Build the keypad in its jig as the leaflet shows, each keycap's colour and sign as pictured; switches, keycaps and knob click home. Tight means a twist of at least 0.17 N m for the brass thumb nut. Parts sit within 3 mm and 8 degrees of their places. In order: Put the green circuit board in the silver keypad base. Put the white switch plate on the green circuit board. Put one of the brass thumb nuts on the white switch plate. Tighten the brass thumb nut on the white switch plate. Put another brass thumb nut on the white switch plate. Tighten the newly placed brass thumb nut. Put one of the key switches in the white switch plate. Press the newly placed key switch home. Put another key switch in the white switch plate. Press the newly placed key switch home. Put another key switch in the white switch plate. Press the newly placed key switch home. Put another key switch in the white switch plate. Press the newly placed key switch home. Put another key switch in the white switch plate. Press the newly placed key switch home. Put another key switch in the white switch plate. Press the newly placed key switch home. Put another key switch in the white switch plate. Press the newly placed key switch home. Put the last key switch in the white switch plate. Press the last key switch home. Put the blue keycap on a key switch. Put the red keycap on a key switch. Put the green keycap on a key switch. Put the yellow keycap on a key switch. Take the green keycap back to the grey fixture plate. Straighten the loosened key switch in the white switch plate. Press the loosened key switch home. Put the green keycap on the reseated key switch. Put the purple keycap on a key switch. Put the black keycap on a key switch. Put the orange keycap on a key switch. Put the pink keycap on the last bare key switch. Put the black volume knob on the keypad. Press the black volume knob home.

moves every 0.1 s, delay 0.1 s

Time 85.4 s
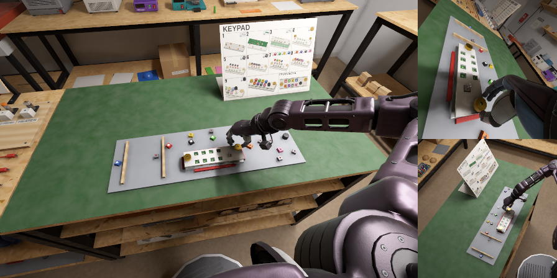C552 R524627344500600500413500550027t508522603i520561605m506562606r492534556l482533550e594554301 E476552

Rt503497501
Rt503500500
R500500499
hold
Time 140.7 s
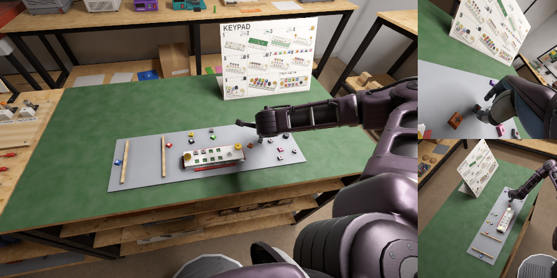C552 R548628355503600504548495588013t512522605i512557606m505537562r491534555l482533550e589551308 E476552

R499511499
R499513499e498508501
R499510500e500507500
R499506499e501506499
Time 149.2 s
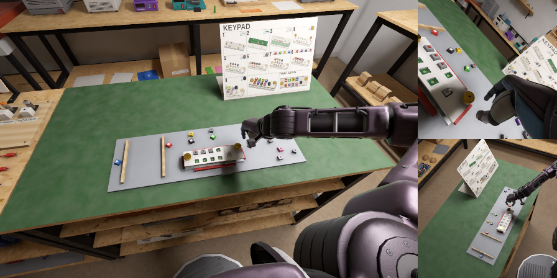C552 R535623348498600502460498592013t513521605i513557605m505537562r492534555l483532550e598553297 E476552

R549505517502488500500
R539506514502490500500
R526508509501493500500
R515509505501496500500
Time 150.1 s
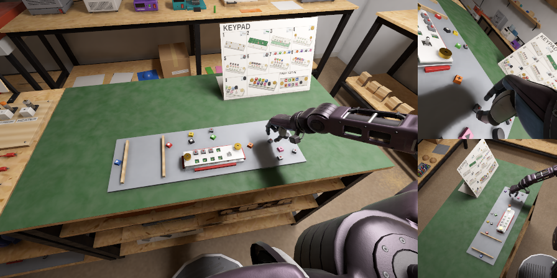C552 R556627355497600504444495583013t513521605i513557605m505537562r492534555l483532550e605555285 E476552

hold
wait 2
R498506500500502500500
R498511500500504500500
R499513500
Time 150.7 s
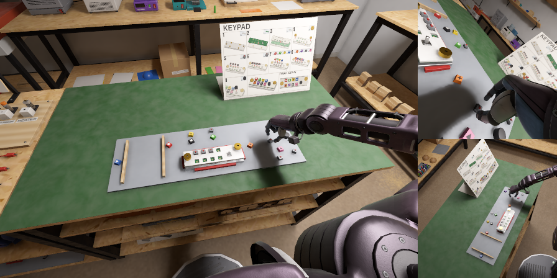C552 R556629355497600504446495584013t513521605i513557605m505537562r492534555l483532550e604555286 E476552

R499510500
R499506500
hold
R499500499
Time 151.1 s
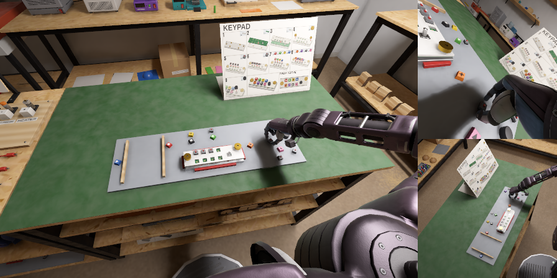C552 R556632355497600504447495585013t513521605i513557605m505537562r492534555l483532550e603555288 E476552

hold
R499500499
Rt500506500i500495500
hold
Rt500506500i500495500
Rt500507499i500494500
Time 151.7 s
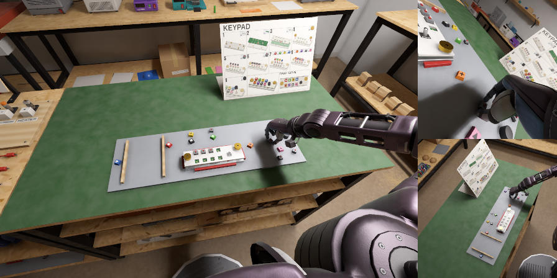C552 R556632355497600504447495585007t513526605i513553606m505537562r492534555l483532550e603555288 E476552

Rt500506500
Rt500503499i500497499
Rt500507497i501493497m500500499r500500499l500501499
Rt501508497i502492497m500500497r500500497l500500498
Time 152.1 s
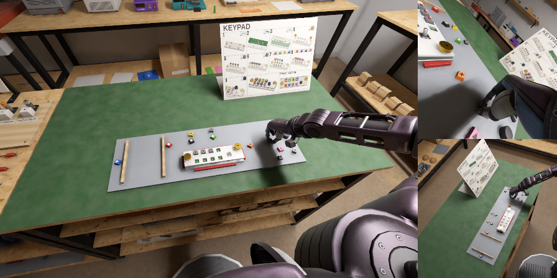C552 R556632355497600504447495585004t513528605i513551606m505537562r492534555l483532550e603555288 E476552

R497496499500501500500t501510497i502491497
R494488498500502500500i501492498m500500497l500500498
R487483496500503499500t501509498m500500497r500500498l501500498
R477482493500505499500r500500498
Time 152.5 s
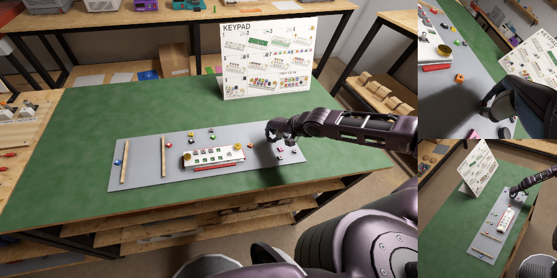C552 R555630355497600504449495586002t513529604i513551606m506537559r492534552l482533548e604555287 E476552

R465485490500507500500m500500497r500500498l500500498
R454486488500510500500
R447487485500511500500m500500498r500501498l500500498
R441488483500513500500
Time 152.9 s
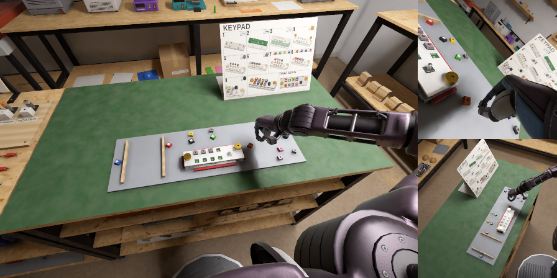C552 R541624351498600504458495591003t513529605i513551606m506537556r492534550l482533546e602555290 E476552

R440490483500513500500
R441493484500513500500
R449497485500511500500m500501499r499501499l500501500e459499543
R459501487500509500500e460501535
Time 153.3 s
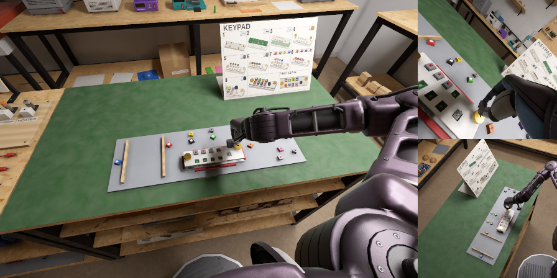C552 R519620344499600505474495596003t513529605i513551606m506537555r492535549l482533545e591554306 E476552

R470506491500507500500e468505525
R481513493e476508516
R490513496500502500500l500501499
R496508498
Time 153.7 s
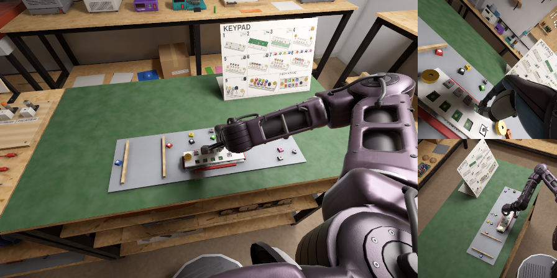C552 R509624341499600505482495598003t513529605i513551606m506538554r491535548l482534545e577556317 E476552

hold
hold
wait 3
R501499500
hold
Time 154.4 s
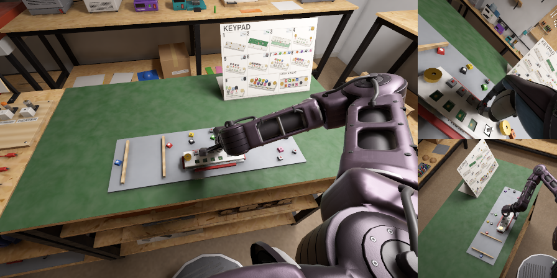C552 R508625341499600505482495598003t513529605i513551606m506538554r491535548l482534544e576557318 E476552

hold
hold
R499501498500501500500
R499502497
R499501497500501500500
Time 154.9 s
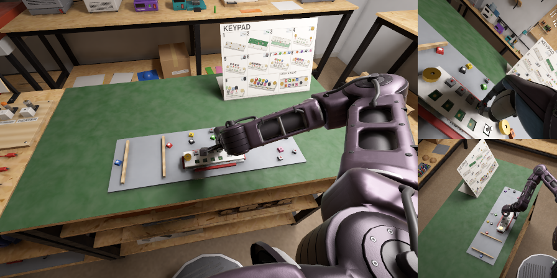C552 R508626341499600505483495598003t513529605i513551606m506538554r491535548l482534544e576557317 E476552

R499500498
R499501499
R499502499
R499503499
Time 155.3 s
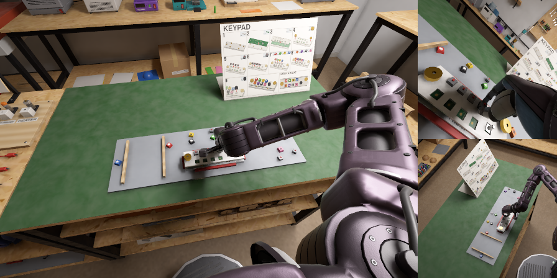C552 R508626341499600505484495599003t513529605i513551606m506538554r491535548l482534544e576557318 E476552

R499503499
hold
hold
Rt501506498i501493498
Rt500502499i500498499
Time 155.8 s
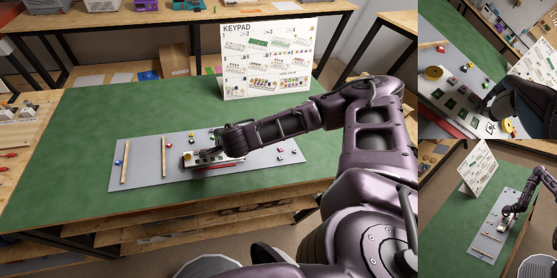C552 R508627341499600505484495599003t513529605i513551606m506538554r491535548l482534544e575558318 E476552

Rt500499500i500501500
Rt500497500i500503500
Rt500495500i500504500
hold
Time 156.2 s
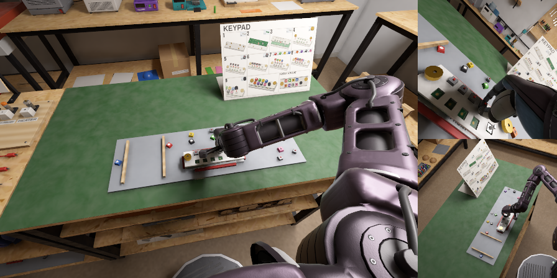C552 R508627341499600505484495599005t513528604i513554606m506538554r491535548l482534544e575558318 E476552

Rt500495501
Rt500495501
R500499499t500494501
R500494499
R500488498t500495501
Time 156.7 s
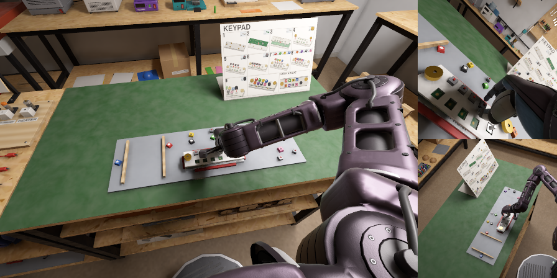C552 R508627341499600505484495599009t513525604i513556606m506538554r491535548l482534544e575558318 E476552

R500488494498500500500t500499500m500500502r500500502l500500501
R501493489495500499500t500501500i500499500r500498503l500499503
R501498490t500502500m500498504r500499505
R500502493t500502500m500500503r500499504
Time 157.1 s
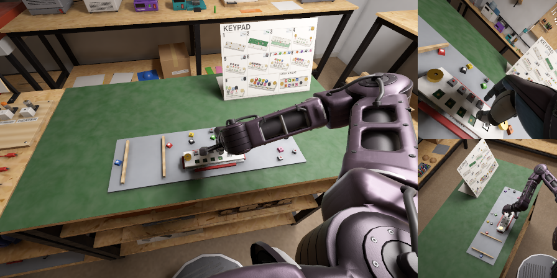C552 R509623339499600502484498599013t513521605i513556606m506538555r491535550l482534545e577556317 E476552

R500506496m500500502r500500504l501499503
R500509498m500500502r500500502
R501510499r500500502
R501513498i500499499l500500501
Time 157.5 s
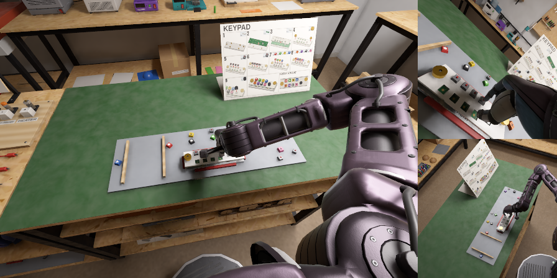C552 R509624337500600501484499599011t513523605i513556606m506537558r491534555l482533549e577557317 E476552

Rm499500502l500500501
R501512498
Ri500498501m500500502
Rm500500502
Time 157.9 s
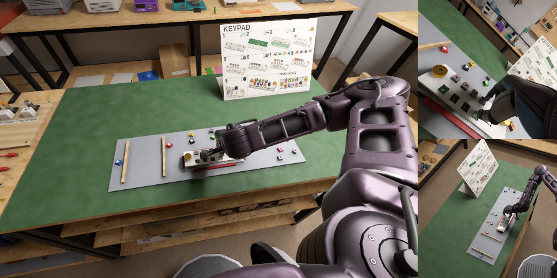C552 R509625338499600503484497599010t513523605i513555604m505537561r491534556l482533550e577558318 E476552

hold
R501506497t500498499i500501501
R500497497i500502501e498494501
R499492500497498499500
R498491504499495499500t500499500
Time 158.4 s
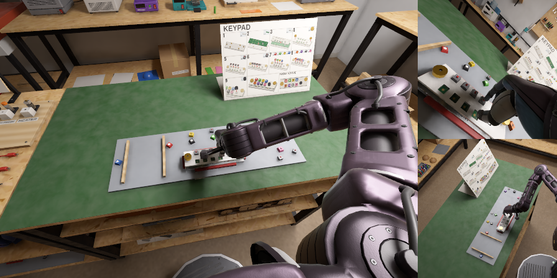C552 R509625337499600501484498599012t513522604i513557606m505536562r491534556l482533550e577557317 E476552

R496493510500487500500
R494496517501475500500
R493500527500463500500
R493503534500453501500
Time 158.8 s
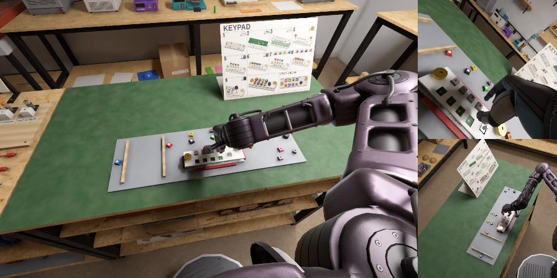C552 R508622341500600501467499594013t512521604i513557606m505536562r491534556l482533550e579554316 E476552

R492503534501454502500
R493501527502465503500e486476508
R495500519502475502500e480474512
R497500515501481501500e482481510
